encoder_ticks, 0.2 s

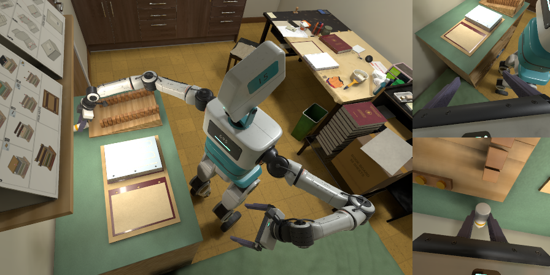R joints 83 68 -94 47 97 -51 -4, 571 -689 51, 47 -16 -87, 32 95 0, 35. L joints 55 107 -35 123 -41 79 -44, 306 293 259, 13 -58 -80, -93 -35 10, 128. Torso joints 377. Base. Camera 658 325 1151, -46 -38 -80, -75 66 12
2993,2826,976,2588,3151,1471,2008,35,2675,3260,1646,3452,1579,2952,1550,128,377,0,0,2048

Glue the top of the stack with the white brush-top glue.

2958,2818,980,2579,3165,1499,2002,32,2676,3261,1645,3452,1579,2952,1549,128,377,0,0,2048
